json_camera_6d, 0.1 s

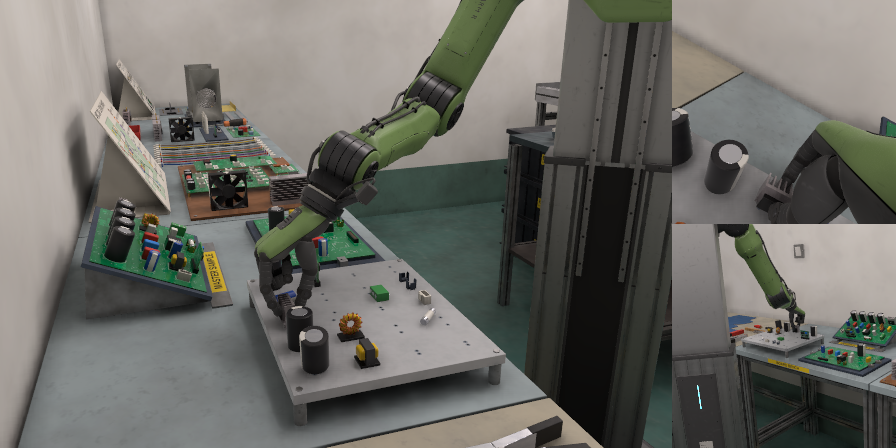R -67 114 849, 6 98 21, -96 11 -27, 5, tips 15 33 124, 16 62 125, 7 44 64, -10 42 57. Base. Camera 414, -2 -94 -33
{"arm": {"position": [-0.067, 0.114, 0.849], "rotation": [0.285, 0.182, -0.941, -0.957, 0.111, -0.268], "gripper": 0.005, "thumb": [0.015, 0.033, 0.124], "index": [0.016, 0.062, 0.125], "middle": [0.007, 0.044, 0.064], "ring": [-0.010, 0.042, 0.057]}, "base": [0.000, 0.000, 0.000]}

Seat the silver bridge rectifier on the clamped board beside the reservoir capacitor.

{"arm": {"position": [-0.067, 0.106, 0.846], "rotation": [0.285, 0.190, -0.939, -0.957, 0.109, -0.269], "gripper": 0.000, "thumb": [0.017, 0.052, 0.117], "index": [0.019, 0.044, 0.118], "middle": [0.007, 0.045, 0.063], "ring": [-0.010, 0.041, 0.057]}, "base": [0.000, 0.000, 0.000]}
